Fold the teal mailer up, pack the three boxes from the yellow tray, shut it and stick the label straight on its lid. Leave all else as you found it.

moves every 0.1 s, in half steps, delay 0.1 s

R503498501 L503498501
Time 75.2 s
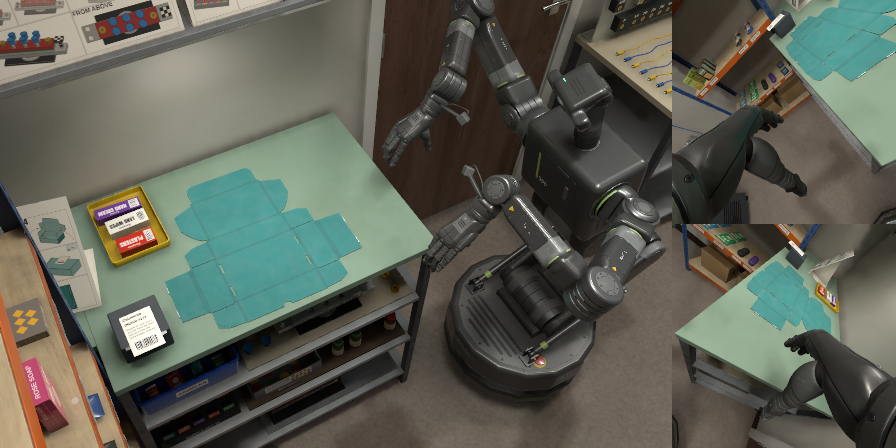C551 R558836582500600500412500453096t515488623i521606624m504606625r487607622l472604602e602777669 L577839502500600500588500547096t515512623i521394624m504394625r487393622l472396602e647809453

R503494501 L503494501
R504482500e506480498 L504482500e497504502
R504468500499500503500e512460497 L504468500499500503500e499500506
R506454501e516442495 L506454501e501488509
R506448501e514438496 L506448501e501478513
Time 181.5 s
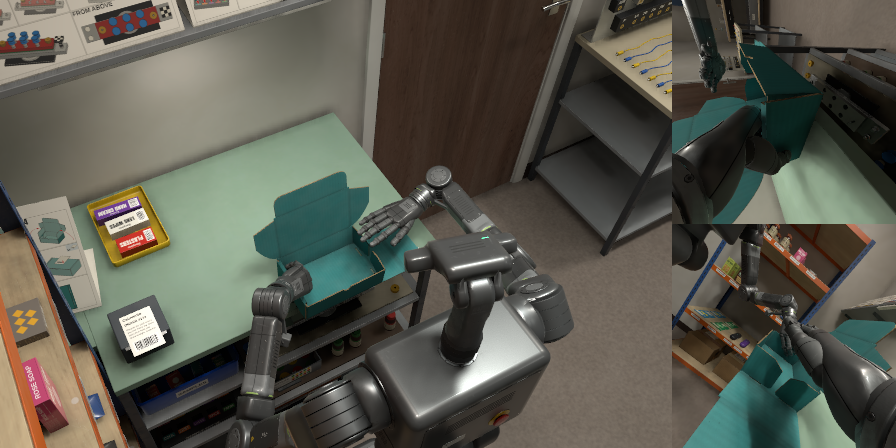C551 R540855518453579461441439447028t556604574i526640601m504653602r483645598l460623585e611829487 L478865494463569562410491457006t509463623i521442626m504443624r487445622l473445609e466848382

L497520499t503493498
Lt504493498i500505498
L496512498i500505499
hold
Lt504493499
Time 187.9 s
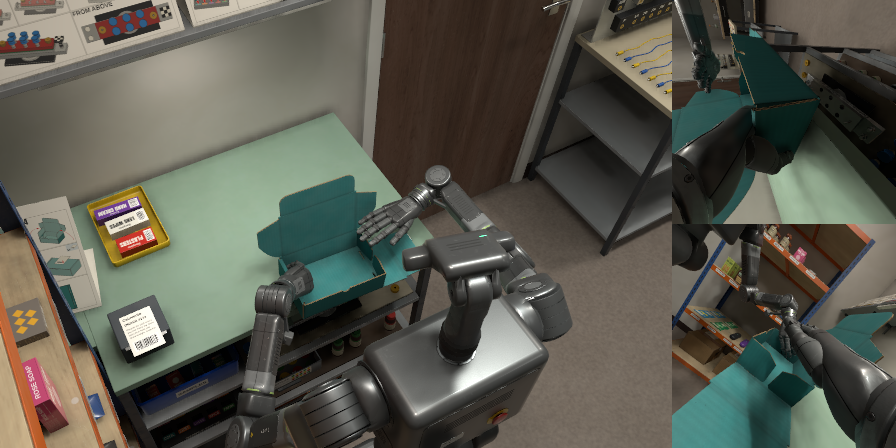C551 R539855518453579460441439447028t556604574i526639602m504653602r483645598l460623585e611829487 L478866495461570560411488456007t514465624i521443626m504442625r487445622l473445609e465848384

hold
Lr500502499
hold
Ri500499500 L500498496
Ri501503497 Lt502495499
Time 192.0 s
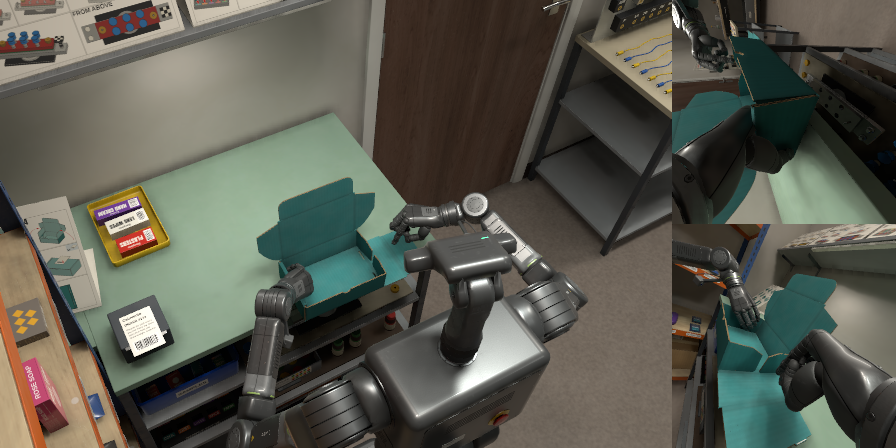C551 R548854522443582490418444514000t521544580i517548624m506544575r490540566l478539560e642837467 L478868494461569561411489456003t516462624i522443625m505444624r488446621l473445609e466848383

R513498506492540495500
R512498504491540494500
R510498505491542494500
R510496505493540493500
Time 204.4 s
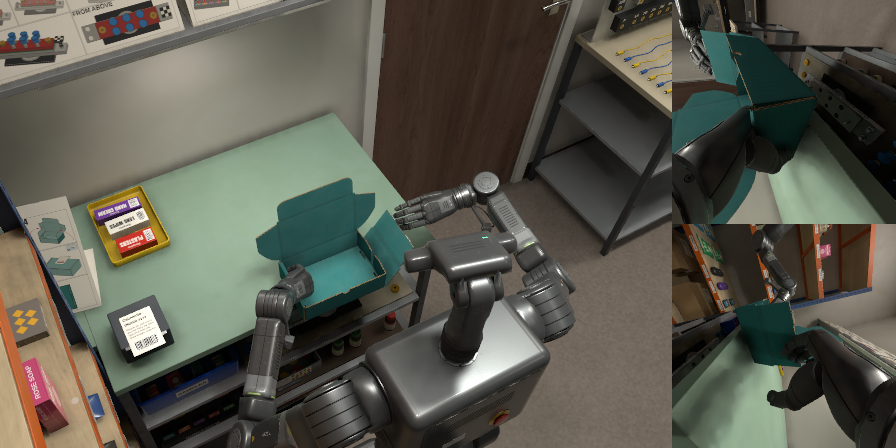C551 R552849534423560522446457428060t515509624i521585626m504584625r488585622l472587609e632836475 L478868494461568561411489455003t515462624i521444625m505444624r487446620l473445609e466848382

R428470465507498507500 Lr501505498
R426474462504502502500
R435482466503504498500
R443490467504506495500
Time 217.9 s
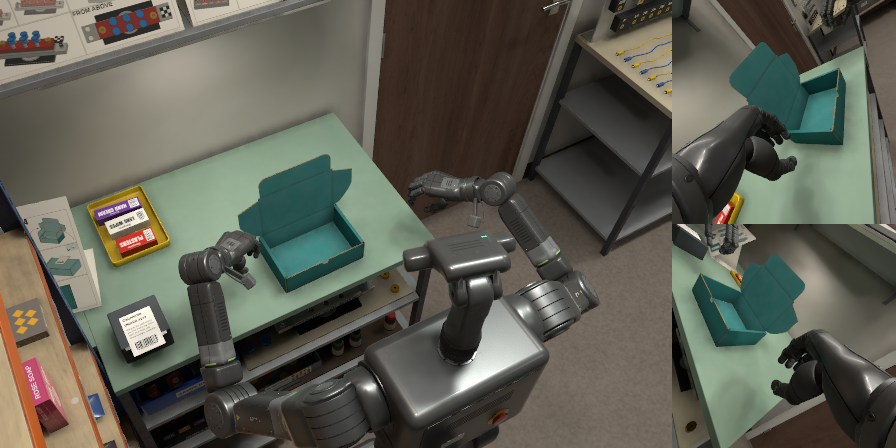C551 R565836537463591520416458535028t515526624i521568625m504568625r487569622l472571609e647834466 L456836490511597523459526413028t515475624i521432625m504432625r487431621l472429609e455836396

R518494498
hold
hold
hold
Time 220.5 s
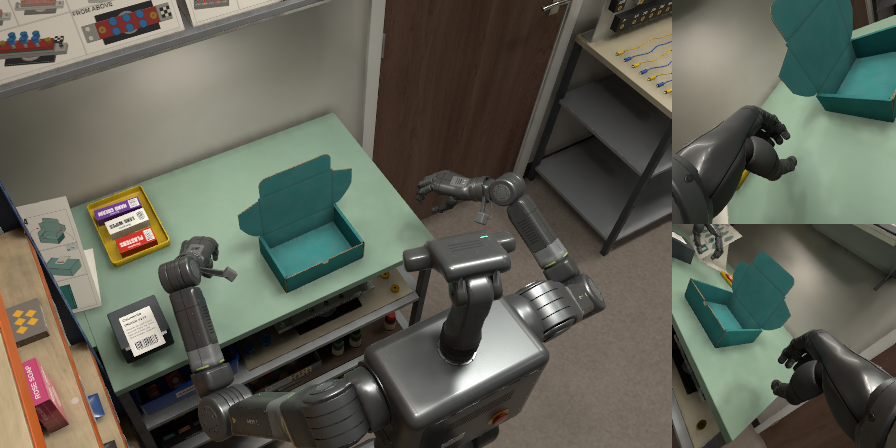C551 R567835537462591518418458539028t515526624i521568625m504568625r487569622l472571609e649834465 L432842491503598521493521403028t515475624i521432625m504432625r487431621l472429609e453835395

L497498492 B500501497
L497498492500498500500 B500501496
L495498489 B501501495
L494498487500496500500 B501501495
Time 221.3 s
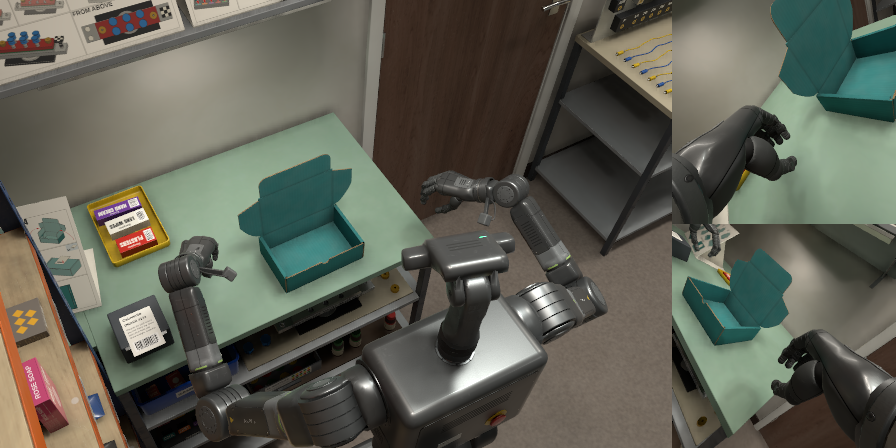C551 R571835537462591519419458541028t515526624i521568625m504568625r487569622l472571609e650834462 L432842492503598521493521403028t515475624i521432625m504432625r487431621l472429609e451836395

L491498479500496500500 B501502490
L490498478500494500500 B501502489
L488498474500494500500 B501503487
L487500473500494500500 B501502487
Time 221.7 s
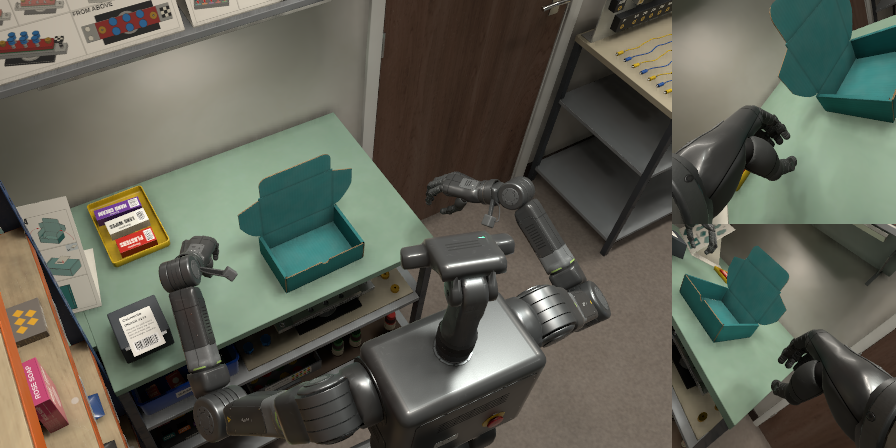C551 R574835536463591520421458544028t515526624i521568625m504568625r487569622l472571609e651834459 L432842492503598521493521403028t515475624i521432625m504432625r487431621l472429609e449836394

L487498473500494500500 B501503486
L486498471500494500500 B501503486
L485498469500494500500 B501503485
L484498468499494498500 B502503484
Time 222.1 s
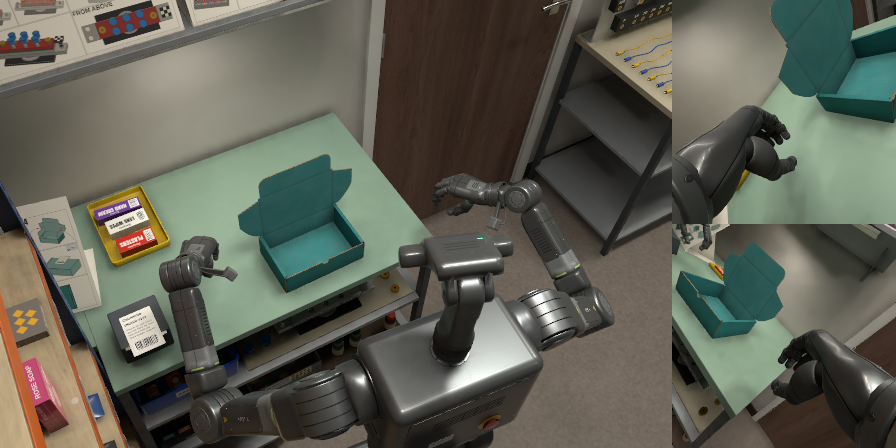C551 R579835535464591522422458547028t515526624i521568625m504568625r487569622l472571609e652834455 L432842492503598521493522403028t515475624i521432625m504432625r487431621l472429609e448837394

L484498468499492498500 B502503483
L483500466500492500500 B501504482
L482500464500492500500e502508473 B501504481
L482498461500492500500 B502504481
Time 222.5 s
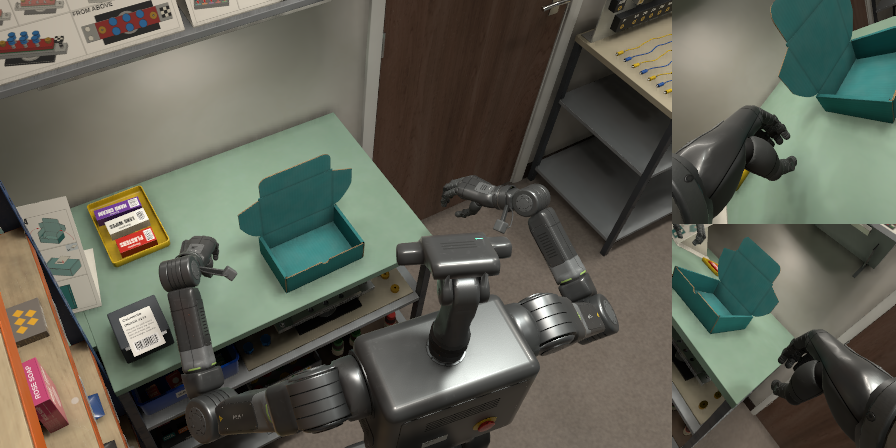C551 R584835534465591524425458551028t515526624i521568625m504568625r487569622l472571609e654834450 L432842492503598521493521403028t515475624i521432625m504432625r487431621l472429609e445838394

L481498460500492500500 B502504480
L480500461498492501500 B502504480
L481498460500492500500 B502504479
L480498458500490500500 B502504478
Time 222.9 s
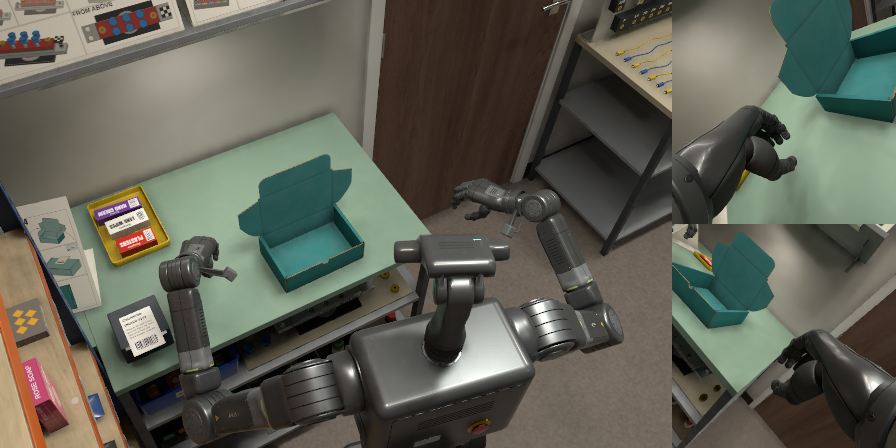C551 R590835532466591526428458555028t515526624i521568625m504568625r487569622l472571609e655834444 L432842492503598521492521403028t515475624i521432625m504432625r487431621l472429609e443839394

L480498458500490500500 B502504477
L479498456500490500500 B502505477
L478498455500490500500 B502505477
L478500455500490500500 B502505477
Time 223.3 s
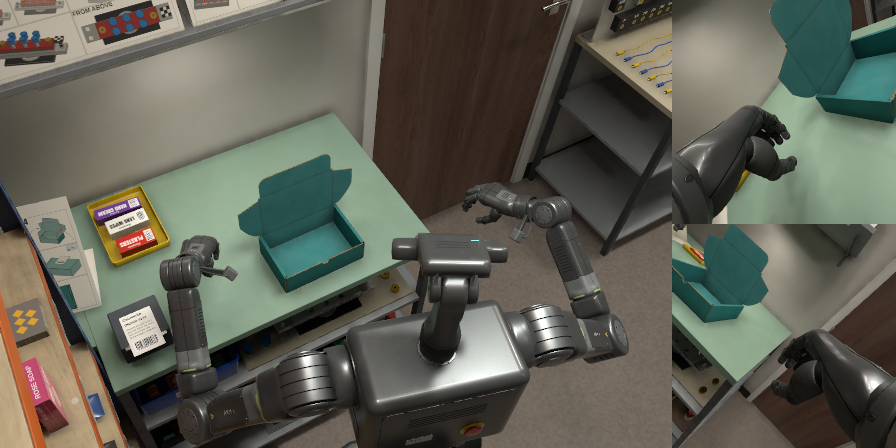C551 R598835529468591528432458560028t515526624i521568625m504568625r487569622l472571609e656834437 L432842492503598521492522403028t515475624i521432625m504432625r487431621l472429609e440840394

L475500454500490500500 B502504476
L478498455498490501500 B502505476
L477498453498490501500 B502505475
L477498453499488498500 B502505475
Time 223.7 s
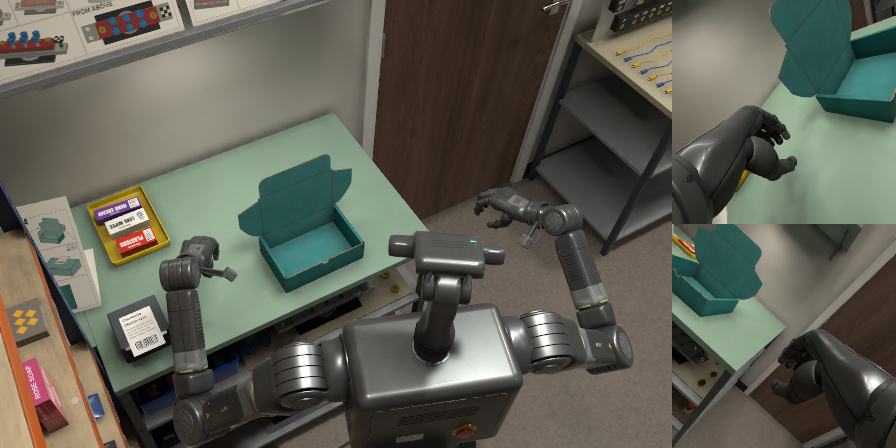C551 R605835526470591530436458564028t515526624i521568625m504568625r487569622l472571609e657834430 L432842492503598521492521403028t515475624i521432625m504432625r487431621l472429609e438841394

L476500451499488498500 B502505475
L477500453500488500500 B503505475
L476500451500490500500 B503505475
L477500453500490500500 B502505474
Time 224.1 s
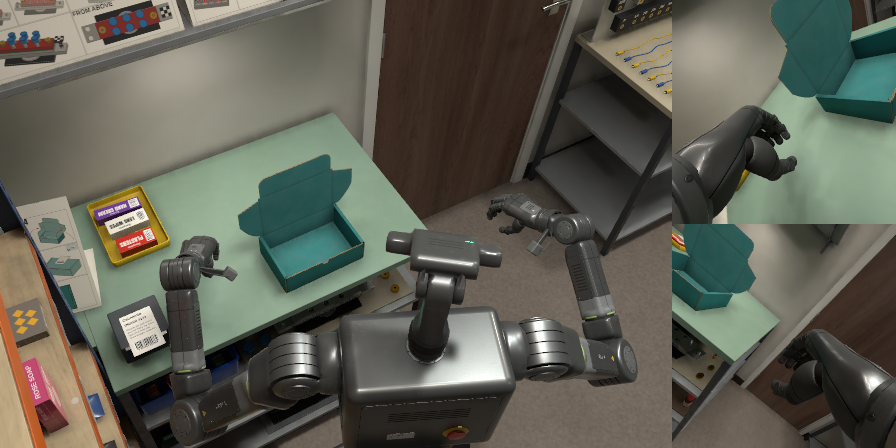C551 R613835521473591532442458569028t515526624i521568625m504568625r487569622l472571609e657834423 L432842492503598522492522403028t515475624i521432625m504432625r487431621l472429609e437842395

L476498451498490501500 B502505474
L475498450498488501500 B502505473
L476498451500488500500 B502505474
L477500453499488498500 B502506474
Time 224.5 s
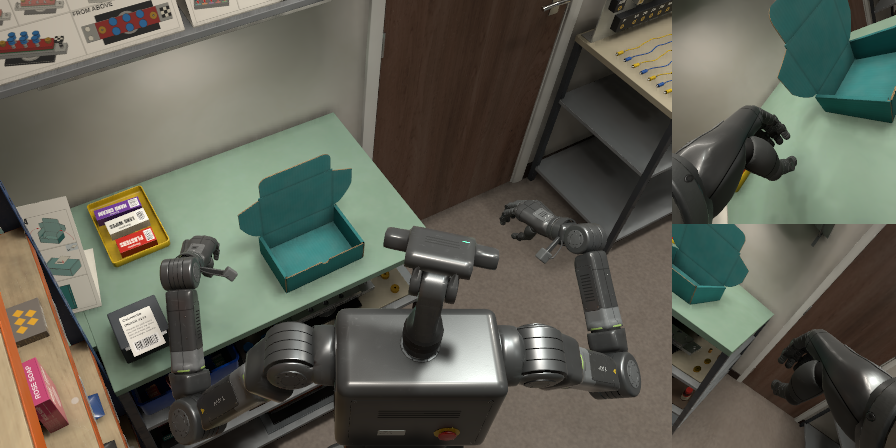C551 R619835517475591534447458573028t515526624i521568625m504568625r487569622l472571609e656834414 L432842492503598521492521403028t515475624i521432625m504432625r487431621l472429609e436843395

L476500451500488500500 B503506474
L474500452498488501500 B503505474
L476500451498490501500 B503505474
L479498452498490501500 B502505474
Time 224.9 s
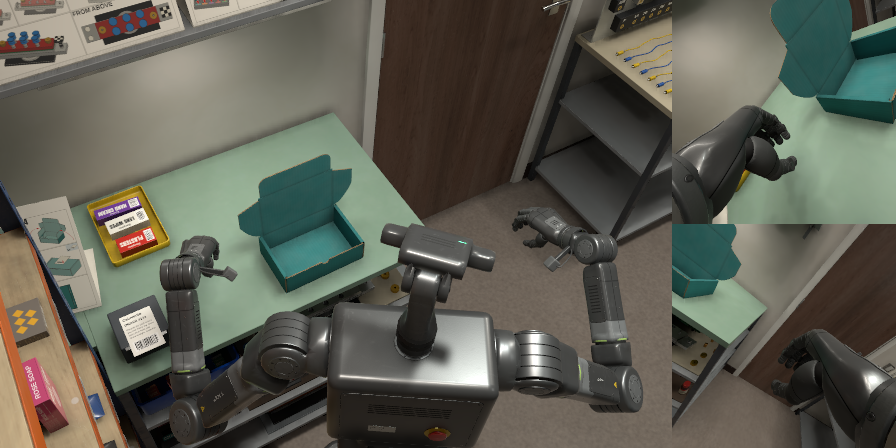C551 R626835512478591536452458577028t515526624i521568625m504568625r487569622l472571609e655834407 L432842492503598521492521403028t515475624i521432625m504432625r487431621l472429609e436844397

L476500451500490500500 B502505474
L476500451500488500500 B502505475
L477500453500488500500 B502505475
L478500455499490498500 B502505475
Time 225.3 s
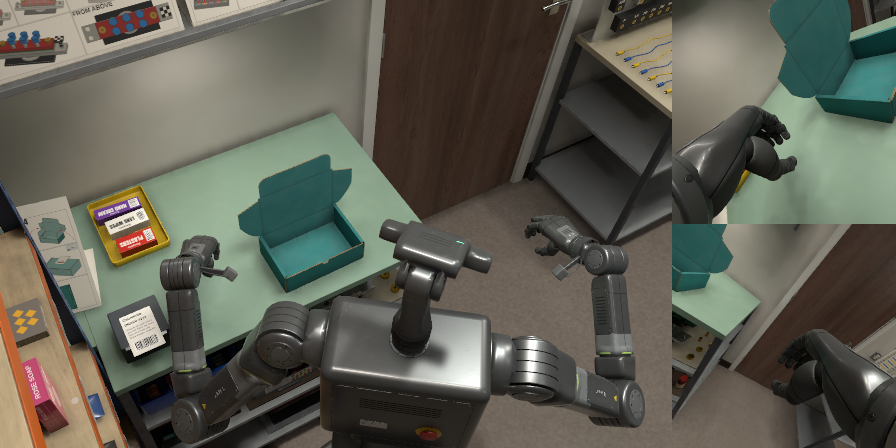C551 R632835506481591538458458580028t515526624i521568625m504568625r487569622l472571609e653834399 L432842492503598521492522403028t515475624i521432625m504432625r487431621l472429609e438845397

L476500456499490498500 B502505475
L477498457498490501500 B502505476
L477500457498490501500 B503505476
L477500457498490501500 B503505476
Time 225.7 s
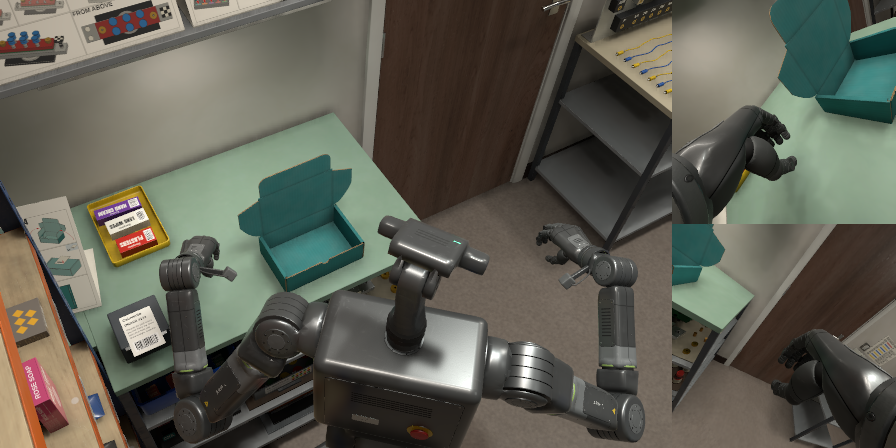C551 R638835500483591539464458583028t515526624i521568625m504568625r487569622l472571609e651834392 L432842492503598521492521403028t515475624i521432625m504432625r487431621l472429609e439845398

L477500457500490500500 B502504477
L479500459500490500500 B502504477
L480500458500490500500 B502504478
L481498460500490500500 B502505478
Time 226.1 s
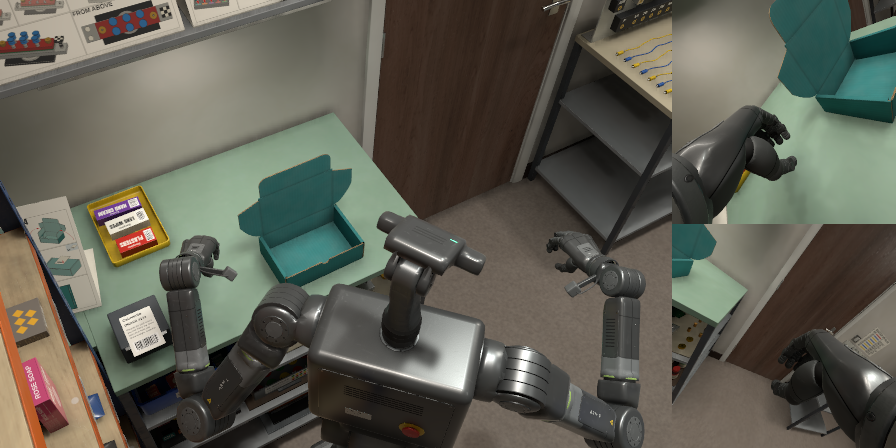C551 R644835494486591540471458586028t515526624i521568625m504568625r487569622l472571609e649834386 L432842492503598522492522403028t515475624i521432625m504432625r487431621l472429609e441845398

L481500462498490501500e520502473 B501504479
L480500465498490501500 B502504479
L483500466499492498500 B502504480
L484498468500492500500 B502504481
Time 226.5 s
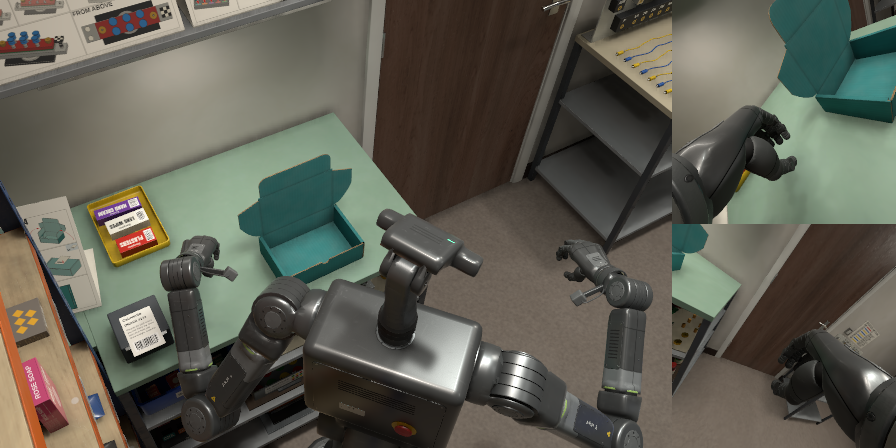C551 R647835489489591541475458587028t515526624i521568625m504568625r487569622l472571609e646834380 L432842492503598521492521403028t515475624i521432625m504432625r487431621l472429609e443846400

L483500466500492500500 B501504482
L482500469498492501500 B501504482
L482500469499492498500 B502503483
L484500472500494500500 B502503484
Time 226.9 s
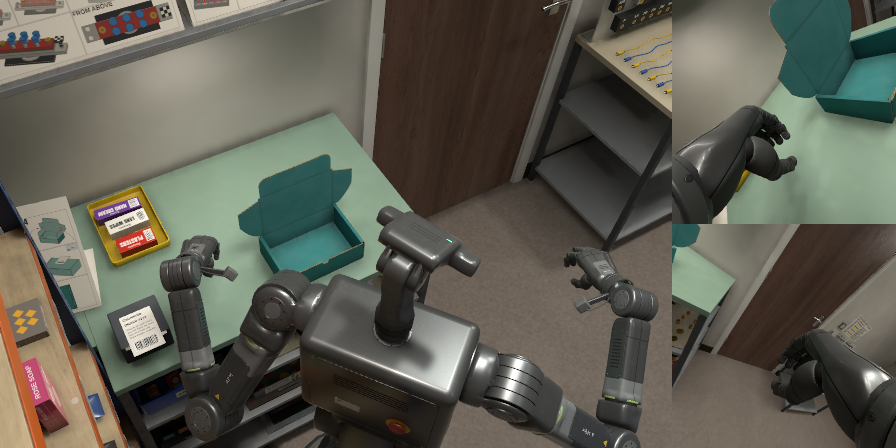C551 R650835484491591541480458588028t515526624i521568625m504568625r487569622l472571609e644834375 L432842492503598521492521403028t515475624i521432625m504432625r487431621l472429609e444845400

L487500473500494500500 B501503485
L488498474498494501500 B501503485
L485500474498494501500 B501503486
L488500477500494500500 B501503486
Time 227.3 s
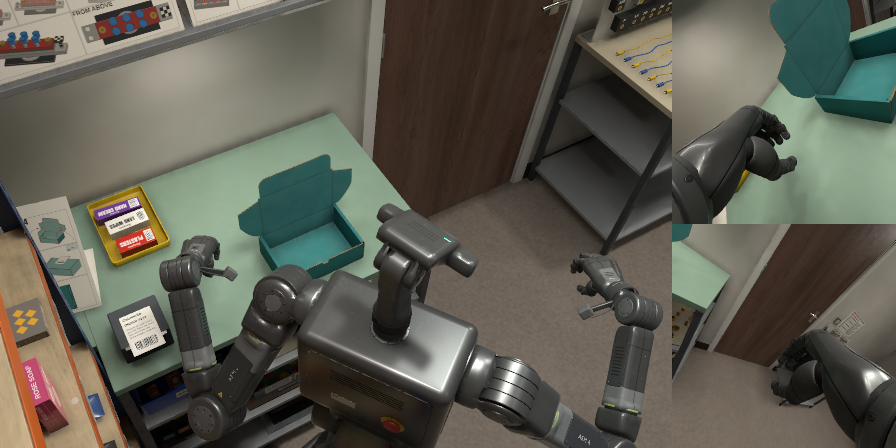C551 R653835479493591542484458589028t515526624i521568625m504568625r487569622l472571609e642834372 L432842492503598521492521403028t515475624i521432625m504432625r487431621l472429609e446844399

L489500479500494500500 B501502487
L490500480500494500500 B501502488
L491500482 B501502490
L490500485500496500500 B501502491
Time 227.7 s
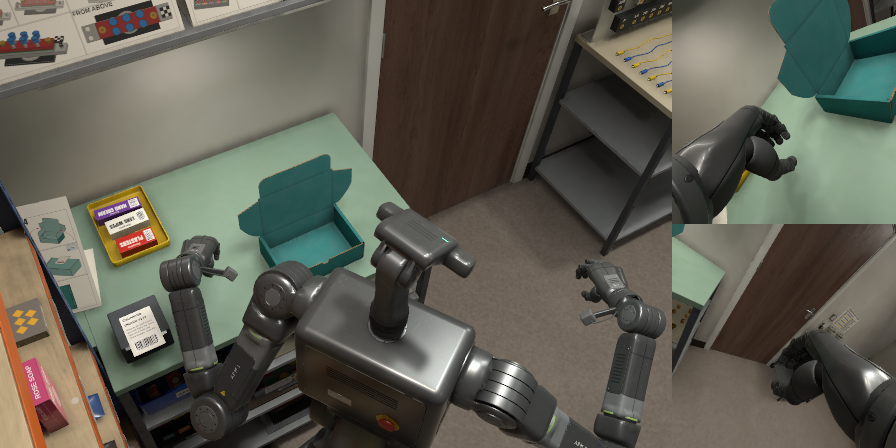C551 R655835476494591542487458590028t515526624i521568625m504568625r487569622l472571609e640834369 L433842492503598521492521403028t515475624i521432625m504432625r487431621l472429609e448844399

L491498487 B501502492
L492498488499496498500 B501502492
L494500490 B501501493
L495500492500496500500 B500501494
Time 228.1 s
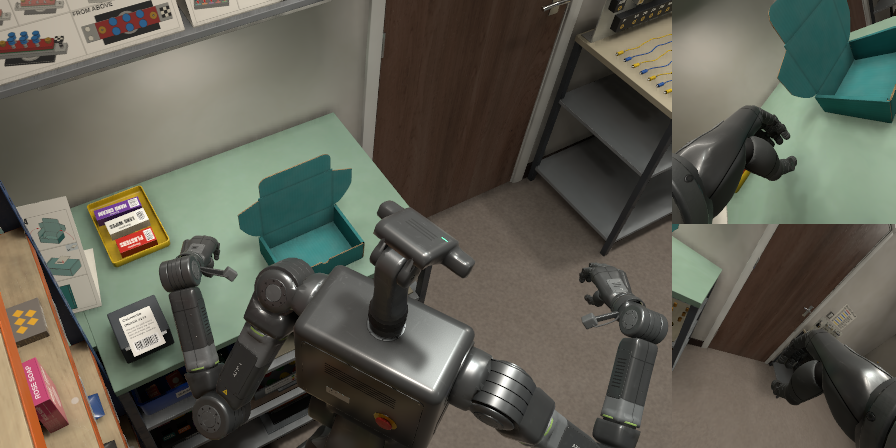C551 R656835473495591542490458590028t515526624i521568625m504568625r487569622l472571609e639834367 L432842492504598521492521403028t515475624i521432625m504432625r487431621l472429609e448843400

L497500492 B500501495
L496498493 B500501496
B501501497
L497500499
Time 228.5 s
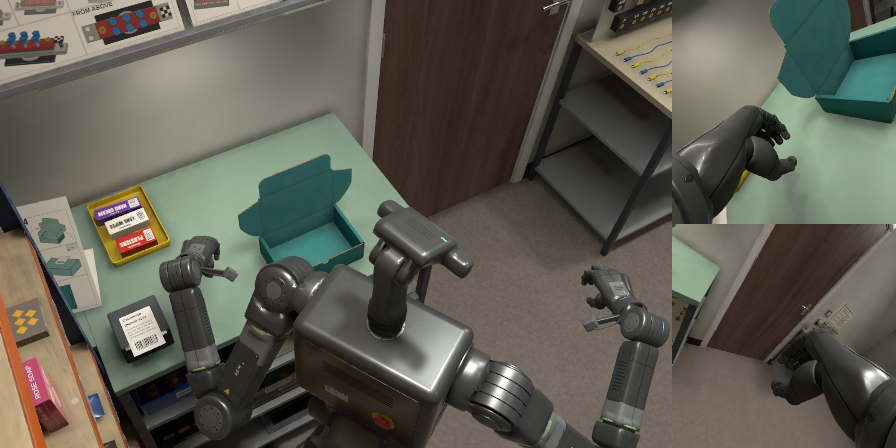C551 R657835472496591542491458590028t515526624i521568625m504568625r487569622l472571609e638834366 L432842492503598521492522403028t515475624i521432625m504432625r487431621l472429609e449843399

hold
hold
hold
hold
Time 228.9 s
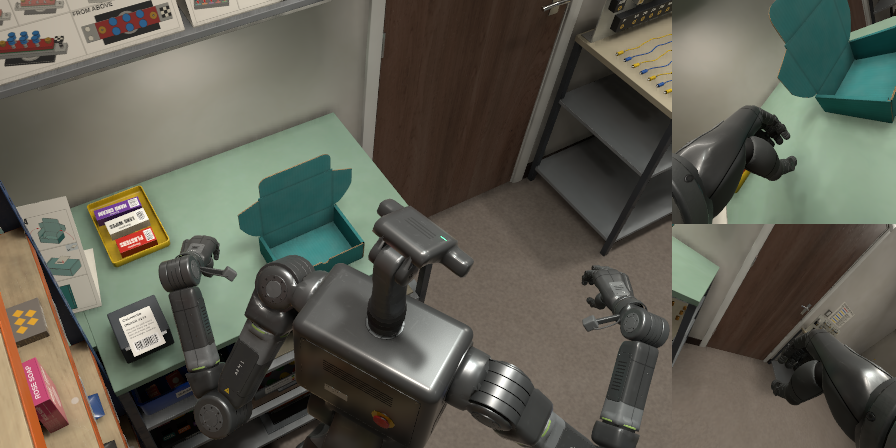C551 R657835472496591542491458590028t515526624i521568625m504568625r487569622l472571609e638834366 L432842492503598521491522403028t515475624i521432625m504432625r487431621l472429609e449843399

Lt500505501i500494501m500497500r500501500
Lt500517502i501482502m500487502r501513492l502507499
Lt500529501i502470501m501473502r502528472l506524487
Lt500532498i502470498m502467500r502526457l507532467
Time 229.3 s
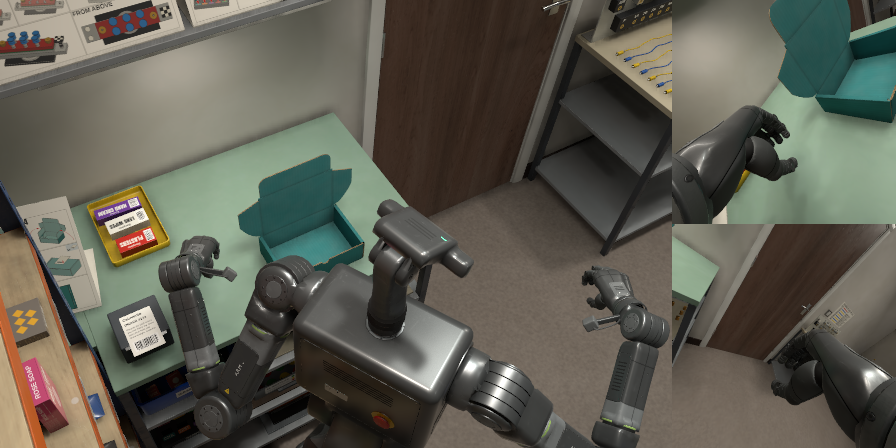C551 R657835472496591542491458590028t515526624i521568625m504568625r487569622l472571609e638834366 L432842492503598521492522403047t515484626i521420627m504425627r488439617l473433608e449843399

Li502480497m502474498r502515456l504524457
Lt500511497r501503472l501509467
hold
Lr500499496
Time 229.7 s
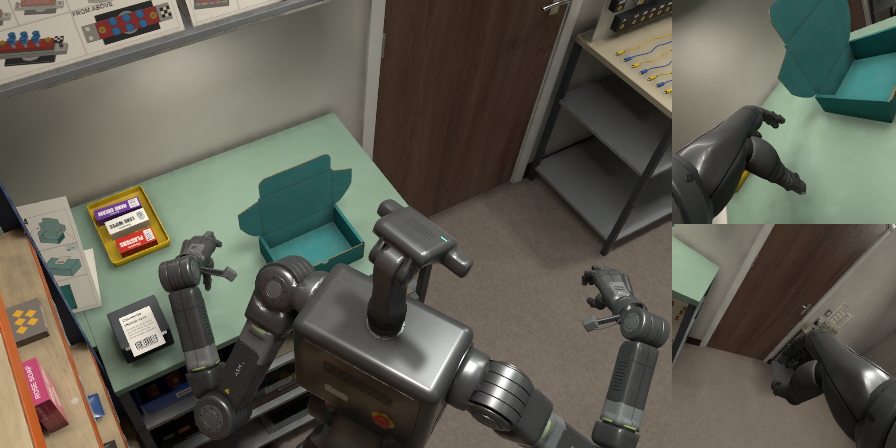C551 R657835472496591542491458590028t515526624i521568625m504568625r487569622l472571609e638834366 L432842492503598521491522403096t515511623i524396625m506394626r490460569l478462565e449843399

L499500503498502501500l501500498
L500498504493514504500l501500498
L502498506485526507500
L502498506482534509500
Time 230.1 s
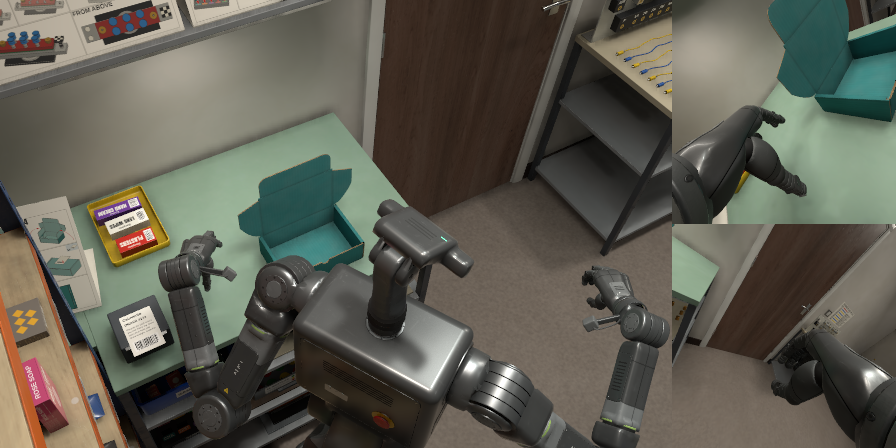C551 R657835472496591542491458590028t515526624i521568625m504568625r487569622l472571609e638834366 L432842492503598519486519403096t515512623i524396625m506394625r490460567l479462562e444841400

L502500506482534509500t500492502i500503501m500503500l500499498
L501500509482534509500t500486502i500508501m500509500
L493498514484528508500t500484501i500511500m500512500
L463500535492506505500t500489500i500509499m500512500
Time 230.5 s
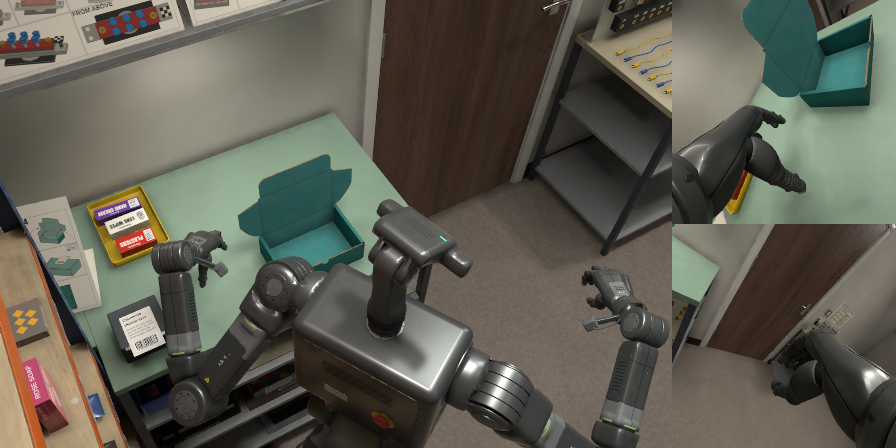C551 R657835472496591542491458590028t515526624i521568625m504568625r487569622l472571609e638834366 L432842492499600507464506407087t515502625i524402626m506399625r490460566l479461560e432834405

L434502559498484501500t500492499i500508499m500512500
L414502574503470501500t500489500i500511500m500512500
L409502577504466500500t500493500i500513500m500512500
L409502577504466500500t500495500i500511500m500511500
